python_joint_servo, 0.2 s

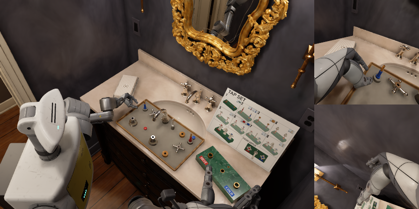R joints 60 33 -2 139 36 -100 121, 583 -145 688, 50 85 -13, 86 -51 -3, 104, tips 9 -10 133, 25 112 135, 7 113 135, -11 113 131. L joints -43 25 22 111 -6 -32 114, 254 682 60, 73 2 -68, 3 -100 0, 14, tips 15 -29 134, 16 -71 135, 7 -48 80, -10 -44 71. Torso joints 920. Base. Camera 402 -435 1288, -1 67 -74, 100 0 -1
right.servo_j([1.045, 0.571, -0.038, 2.419, 0.626, -1.750, 2.119])
right.gripper.move(0.104)
right.move_thumb(0.009, -0.010, 0.133)
right.move_index(0.025, 0.112, 0.135)
right.move_middle(0.007, 0.113, 0.135)
right.move_ring(-0.011, 0.113, 0.131)
left.servo_j([-0.755, 0.428, 0.377, 1.943, -0.106, -0.556, 1.994])
left.gripper.move(0.014)
left.move_thumb(0.015, -0.029, 0.134)
left.move_index(0.016, -0.071, 0.135)
left.move_middle(0.007, -0.048, 0.080)
left.move_ring(-0.010, -0.044, 0.071)
torso.move(0.920)
base.move(0.000, 0.000, 0.000)

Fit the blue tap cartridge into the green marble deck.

right.servo_j([1.045, 0.571, -0.038, 2.417, 0.626, -1.750, 2.119])
left.servo_j([-0.714, 0.441, 0.358, 1.916, -0.128, -0.573, 2.011])
base.move(0.000, 0.000, -0.001)
